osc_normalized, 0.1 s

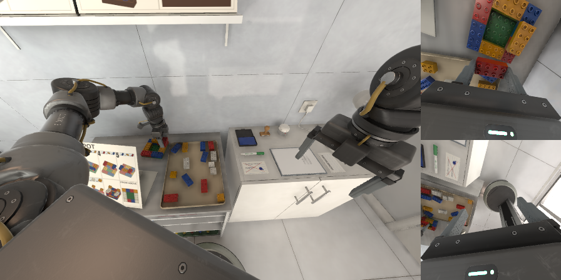R 381 -146 404, 0 0 -100, -51 -86 0, 110. L 528 500 86, 0 0 -100, 92 40 -1, 62. Base. Camera 124 31 686, 63 27 -73, 39 -92 0

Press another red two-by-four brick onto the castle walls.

[0.000, 0.000, 0.000, 0.000, 0.000, 0.000, -1.00, -0.004, 0.158, -0.002, 0.000, 0.000, -0.047, 0.06, 0.000, 0.000, 0.000]
